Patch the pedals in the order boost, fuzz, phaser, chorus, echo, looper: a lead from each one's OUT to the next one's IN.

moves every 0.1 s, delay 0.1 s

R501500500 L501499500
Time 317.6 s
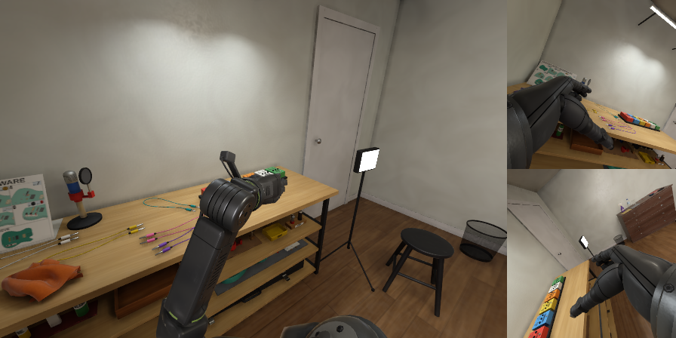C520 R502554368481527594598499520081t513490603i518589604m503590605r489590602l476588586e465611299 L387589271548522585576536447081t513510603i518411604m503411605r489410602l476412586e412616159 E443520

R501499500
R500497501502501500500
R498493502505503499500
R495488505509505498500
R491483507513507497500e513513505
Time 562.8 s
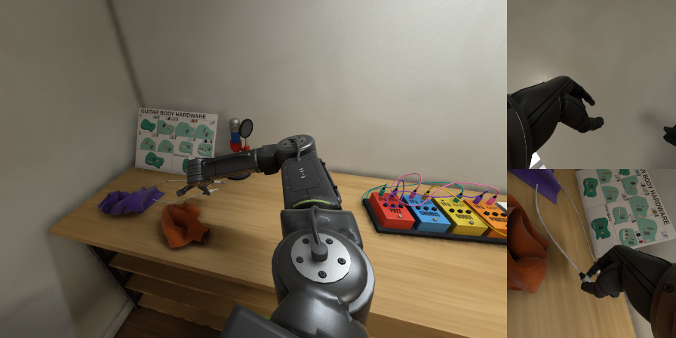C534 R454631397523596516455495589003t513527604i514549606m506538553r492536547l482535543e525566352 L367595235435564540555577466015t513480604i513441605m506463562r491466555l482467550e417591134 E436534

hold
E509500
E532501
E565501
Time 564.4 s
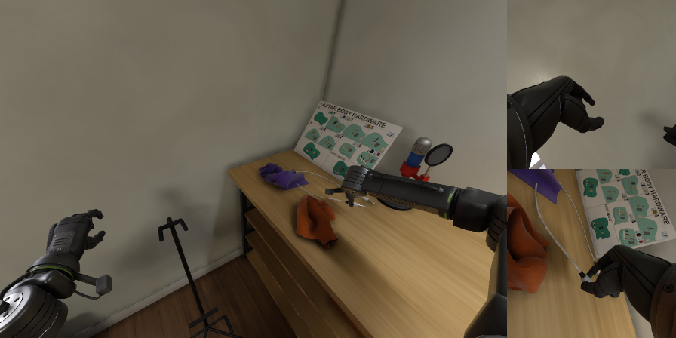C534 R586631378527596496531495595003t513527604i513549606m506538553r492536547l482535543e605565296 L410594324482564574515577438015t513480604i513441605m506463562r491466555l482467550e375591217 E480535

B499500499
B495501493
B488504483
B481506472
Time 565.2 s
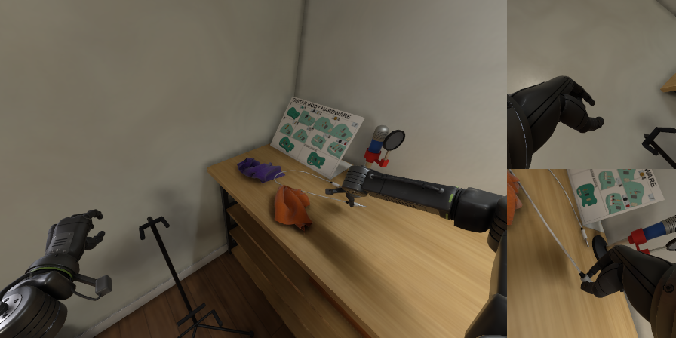C534 R586631377527596496531495595003t513527605i513549606m506538553r492536547l482535543e605565295 L410594324482564574515577437015t513480604i513441605m506463562r491466555l482467550e375590216 E480535

Rt500511497 B453516431
B450518425
B447519421
B445520418
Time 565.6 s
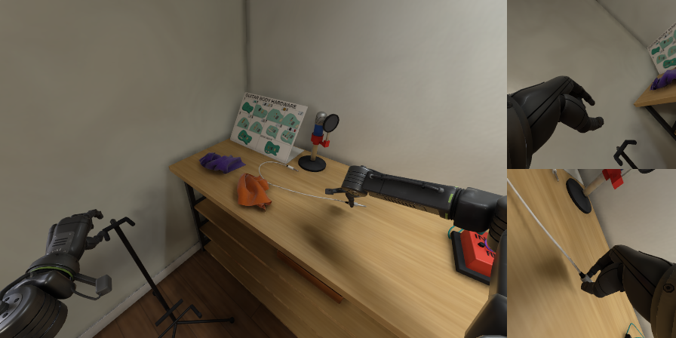C534 R586631378527596496531495595003t512527605i513549606m506538553r492536547l482535543e602565301 L410594324482564574515577438015t513480604i513441605m506463562r491466555l482467550e375590216 E480535

B443520416
B443521416
B444521417
B446520419
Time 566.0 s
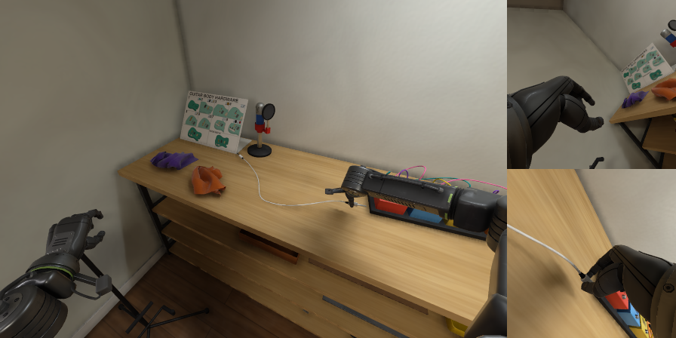C534 R586631378527596496531495595003t512527605i513549606m506538553r492536547l482535543e602565302 L410594324482564574515577438015t513480604i513441605m506463562r491466555l482467550e374590216 E480535

B448518422
B452517428
B456516434
B460514441
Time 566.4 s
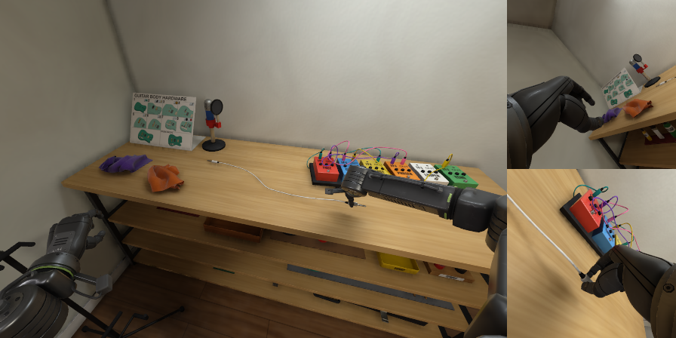C534 R586631378527596496531495595003t512527605i513549606m506538553r492536547l482535543e602566301 L410594325482564574515577438015t513480604i513441605m506463562r491466555l482467550e374591217 E480535

B465511448
B471509458
B478507467
B484505477
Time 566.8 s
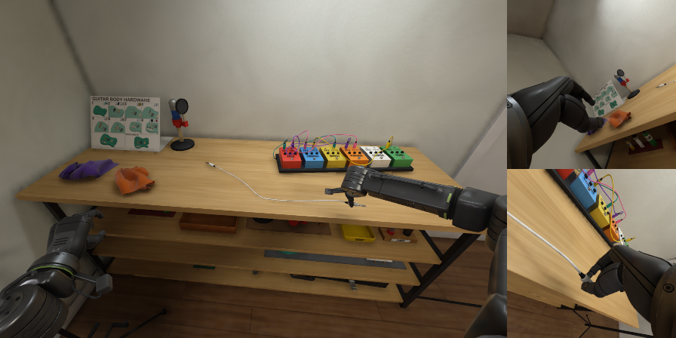C534 R586631378527596496531495595003t512527605i513549606m506538553r492536547l482535543e605566297 L410594325482564575515577438015t513480604i513441605m506463562r491466555l482467550e375591218 E480535

B492503488
B499499496
B506493496
B512486491
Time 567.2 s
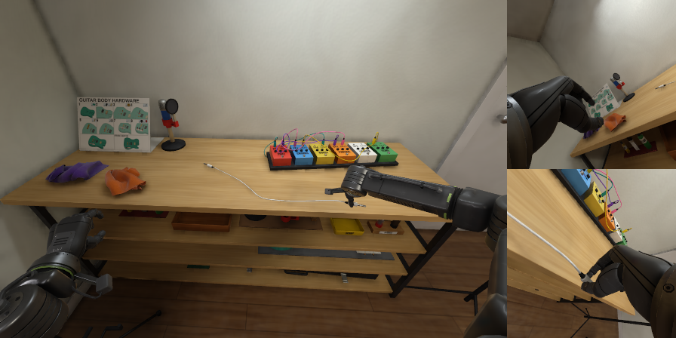C534 R586631378528596496531495595003t512527605i513549606m506538553r492536547l482535543e605566297 L410594325482564575515577438015t513480604i513441605m506463562r491466555l482467550e375591218 E480535

B519478486
B525471482
B530465478
B535459474
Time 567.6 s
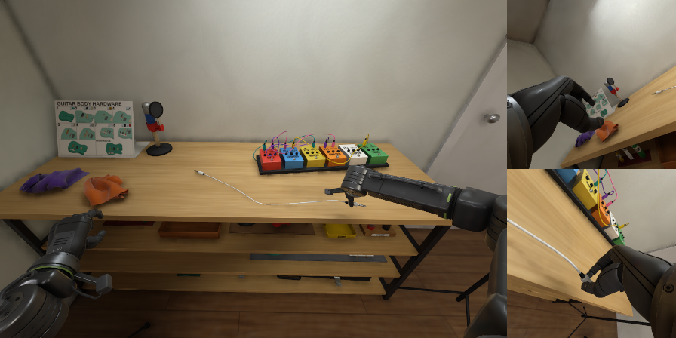C534 R586631378528596496531495595003t512527605i513549606m506538553r492536547l482535543e604566295 L410594325482564575515577438015t513480604i513441605m506463562r491466555l482467550e374591215 E480535

B539454471
B542450468
B544447466
B546445465
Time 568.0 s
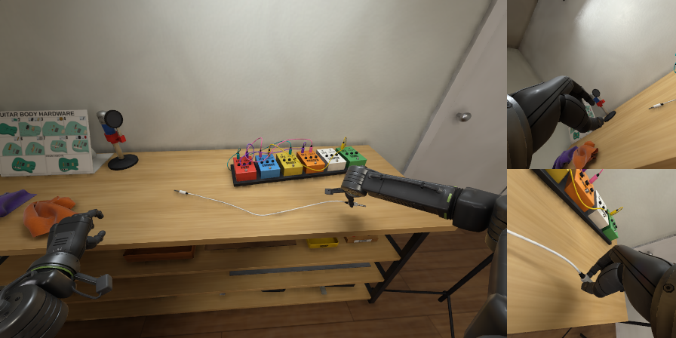C534 R586631378528596496531495595003t512527605i513549606m506538553r492536547l482535543e606565296 L410594325482564574515577438015t513480604i513441605m506463562r491466555l482467550e375591217 E480535

B546444465
B546445465
B545447466
B543450468
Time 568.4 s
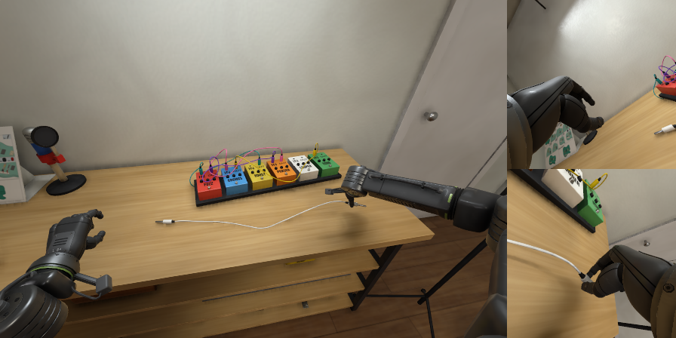C534 R586631378527596496531495595003t512527605i513549606m506538553r492536547l482535543e602565293 L410594324482564574515577437015t513480604i513441605m506463562r491466555l482467550e373590212 E480535

B539453471
B535458473
B531463477
B526470481
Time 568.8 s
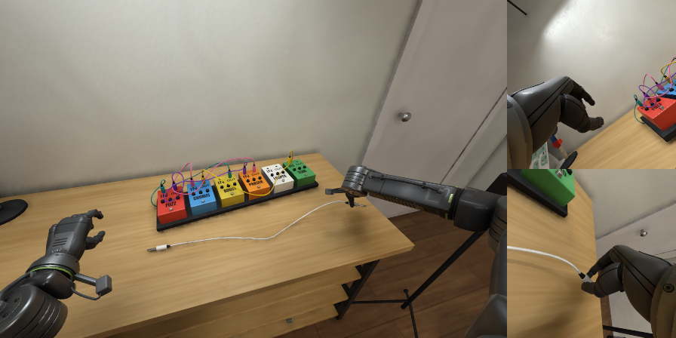C534 R586631377527596496531496595003t512527605i513549606m506538553r492536547l482535543e603565294 L410594324482564574515577437015t513480604i513441605m506463562r491466555l482467550e373590213 E480535

B520477485
B514484489
B507492495
hold
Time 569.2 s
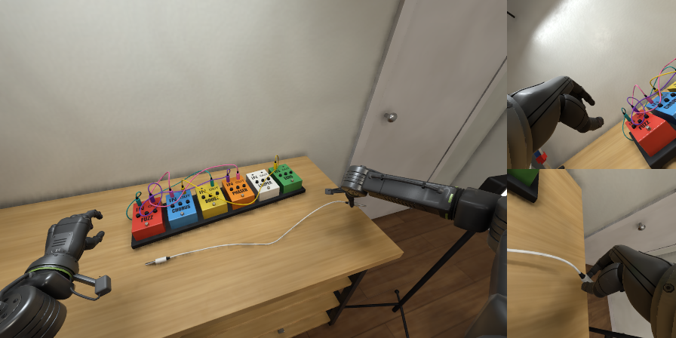C534 R586631377527596496531495595003t512527605i513549606m506538553r492536547l482535543e604565294 L410594324482564574515577437015t513480604i513441605m506463562r491466555l482467550e374590215 E480535

hold
hold
hold
hold
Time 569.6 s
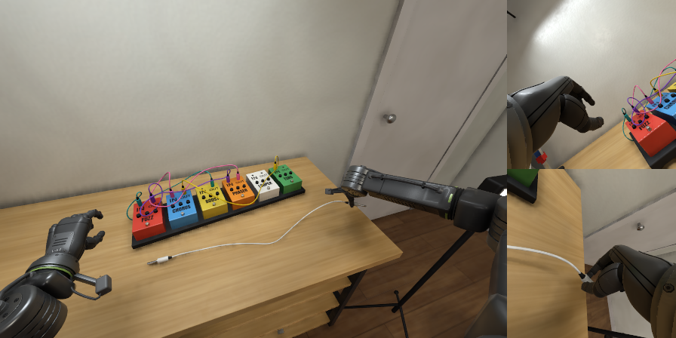C534 R586631378528596496531495595003t512527605i513549606m506538553r492536547l482535543e605565296 L410594325482564575515577438015t513480604i513441605m506463562r491466555l482467550e375591217 E480535

hold
hold
hold
Rt503511497
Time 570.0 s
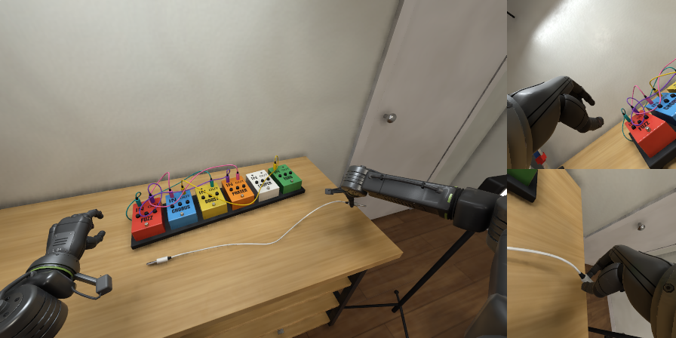C534 R586631378527596496531495595003t512527605i513549606m506538553r492536547l482535543e605565296 L410594324482564574515577438015t513480604i513441605m506463562r491466555l482467550e375591217 E480535

hold
hold
hold
R489502505500495500500
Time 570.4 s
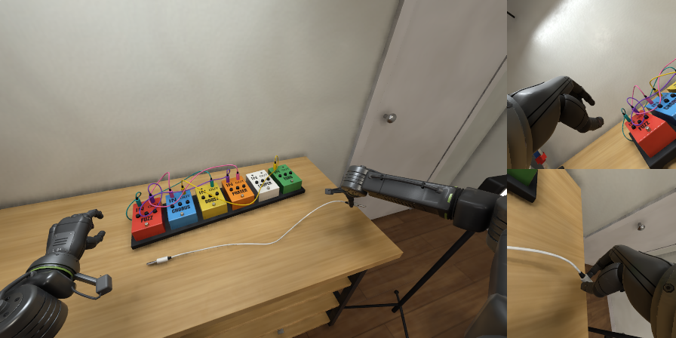C534 R586631378527596496531495595003t513527605i513549606m506538553r492536547l482535543e605565296 L410594324482564574515577438015t513480604i513441605m506463562r491466555l482467550e375591217 E480535

R478505512500490501500t500509497i501491497
R467508518500484501500t500508497i501492497
R463510521501481502500t500508498m500500501r500500501l500500501
R461510522501479502500t501507498i501493498
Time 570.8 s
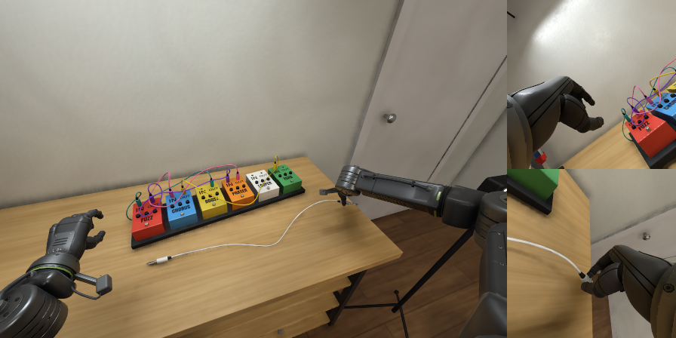C534 R578633383527596499517496598004t512527604i513549605m506538553r492536547l482535543e601567300 L410594324482564574515577437015t513480604i513441605m506463562r491466555l482467550e375591217 E480535

R462510522501478503500t501508498i501492498
R464512520501479502500t501510497i501491497
R469514517501481502500t502511497i502489496
R478516512501486502500t502512497m500500499
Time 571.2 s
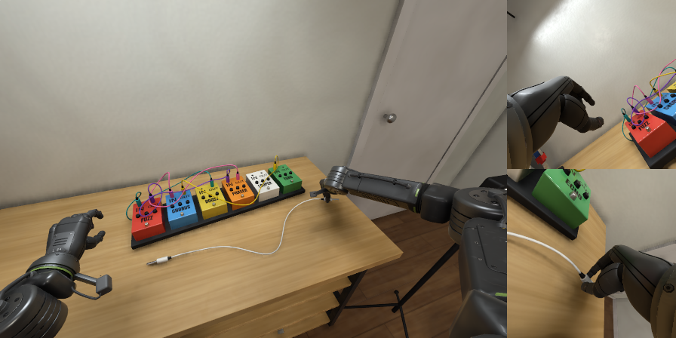C534 R567637390524597505496496600004t512527605i513549606m506538554r492536548l482535543e597569304 L410594324482564574515577438015t513480604i513441605m506463562r491466555l482467550e375591217 E480535

R487516507501491501500t501513496i502488495r499500499l500500499
R494515502
R498513500500499499500t501509497i502491497
R498508499501500494500t501506498i501494498m500500501r500500501l501500501
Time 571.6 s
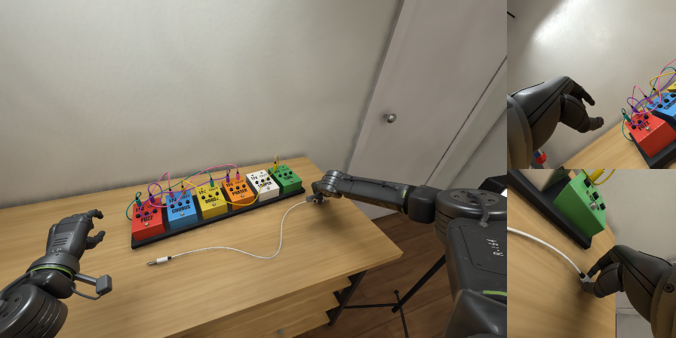C534 R562643393523597508486495599003t512527605i513549605m506538553r491536547l481535543e593572307 L410594324482564574515577438015t513480604i513441605m506463562r491466555l482467550e375590217 E480535

R498504499502501488500m500499502l501499502e489501508
R497501499502501482500r500499502
R497501499503501479500m500499502
R497501499503501478500m500500501
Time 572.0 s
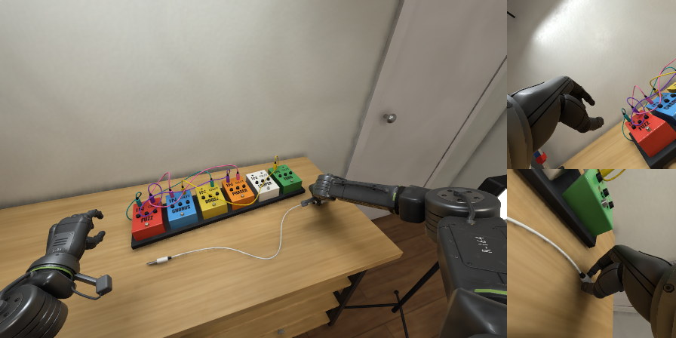C534 R562644393536593509486496599003t512527604i513549605m506537554r491535549l482534544e591572309 L410594324482564574515577438015t513480604i513441605m506463562r491466555l482467550e375591217 E480535

R497501498503501477500m500500501r500500501
R497501498503501477500t501508498i501493498
R497501499503501477500t501509498i501492498r500501500
R497501499503501479500t501510498i501490497m500501499r500501499l500500499
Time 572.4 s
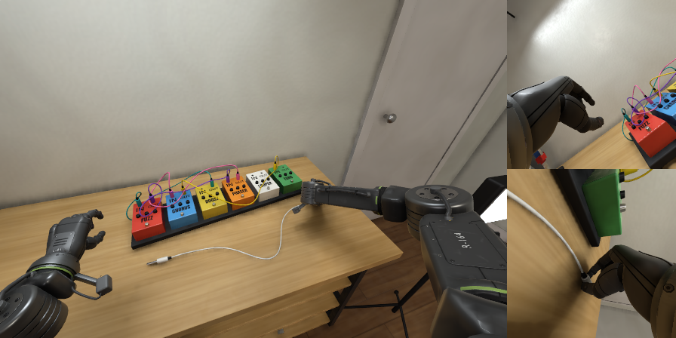C534 R562644393558580512485496599003t512527604i513549605m506537555r491535550l482534545e585574313 L410594324482564574515577438015t513480604i513441605m506463562r491466555l482467550e375591217 E480535

R497501499503501482500t501511497i502489496m500501498r500501498l500501499
R498501499502501488500t502510497i502490496
Rt502511497i502489496m500500498l500501499
Rt502510497i502491497r500500499
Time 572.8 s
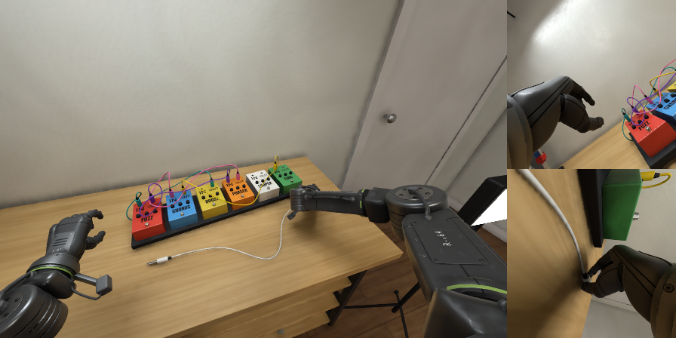C534 R562644393573567513486496599003t512527605i514549605m506538554r491536548l482535544e578577316 L410594324482564574515577438015t513480604i513441605m506463562r491466555l482467550e375591217 E480535

Rt502511497i502489497
Rt502512496i502488496
Ri501487495
R500493499t503518493i503481491
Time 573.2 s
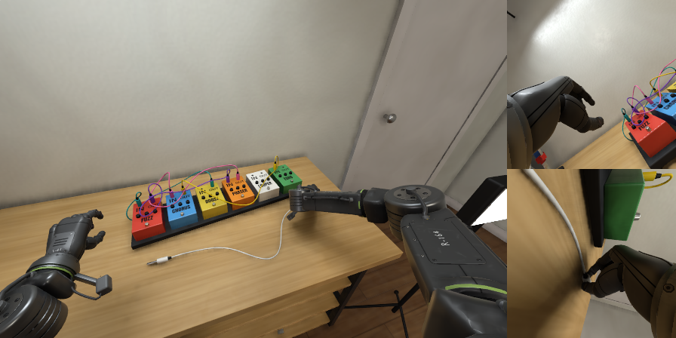C534 R562645393573567513486496599003t512528604i514549606m506538553r492536547l481535543e578577316 L410594324482564574515577438015t513480604i513441605m506463562r491466555l482467550e375591217 E480535

R500480499t504523491i504477489e505488500
R501465499502501504500t503521492i504481491e513481498
R501452500504503510500t502514495i502488495e519476495
R500449501507505516500t502511496i502490496
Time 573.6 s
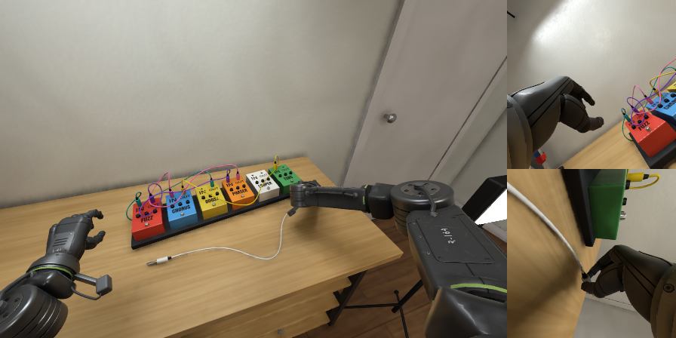C534 R562636393571569513487494599003t513528604i513548605m506538553r492536547l481535543e581572315 L410594324482564574515577438015t513480604i513441605m506463562r491466555l482467550e375590217 E480535

R499450503508507520500t502514495i502487495
R498454503509507522500t502516495i503484494
R498456504509507522500t501513496i502487495
R498458504509507522500t502516495i503484494
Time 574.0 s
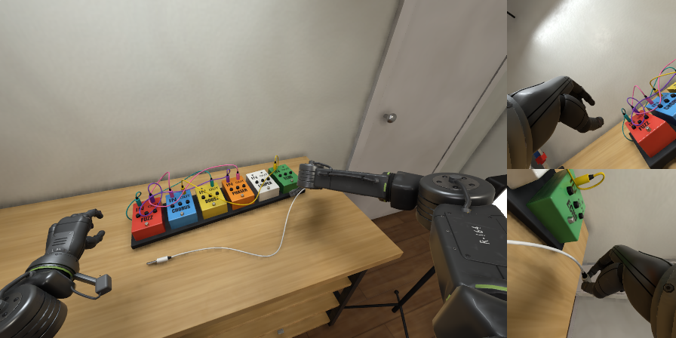C534 R560622394556581515496484599003t513528604i514549605m506538553r492536547l481535543e587567312 L410594324482564574515577438015t513480604i513441605m506463562r491466555l482467550e375590217 E480535

R498458504509507522500t502513496i502487495
R497459505510507522500t502511497i502489496
R496460506510507522500
R494461508510508522500e505489497
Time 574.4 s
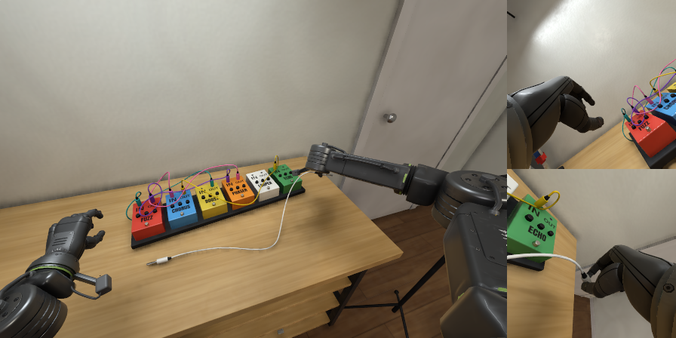C534 R559609396536591521509474596003t513527604i514549605m506538553r492536547l481535543e592564309 L410594324482564574515577438015t513480604i513441605m506463562r491466555l482467550e375590217 E480535

R491463511509507522500
R488466515509507522500
R486471518509507523500
R482475521508507523500
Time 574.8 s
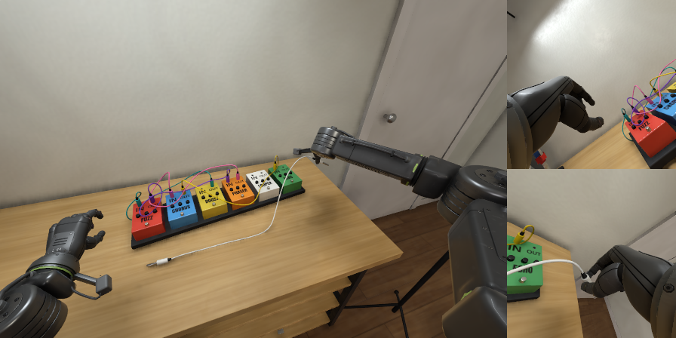C534 R555597401514595529525468592003t513527605i514548605m506538553r492536547l481535543e593561308 L410594324482564574515577438015t513480604i513441605m506463562r491466555l482467550e375590217 E480535

R480480524507508523500t502513496i502488496
R479485526506508523500t502515495i502486494
R477491527506508523500t502518494i502483493
R477495527506507523500t503520493i503481492
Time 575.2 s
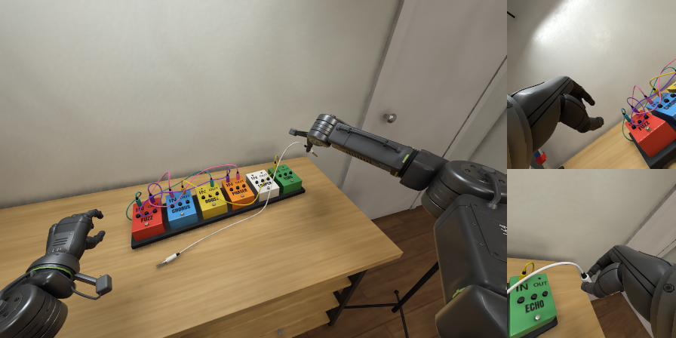C534 R548591409492593536541470586003t513527605i514548605m506538553r492536547l481535543e589561312 L410594324482564574515577438015t513480604i513441605m506463562r491466555l482467550e375590217 E480535

R476498528506507523500t503522491i504480490
R476502527506507523500t504524490i505477489
R477506527506508524500
R477512526506508524500
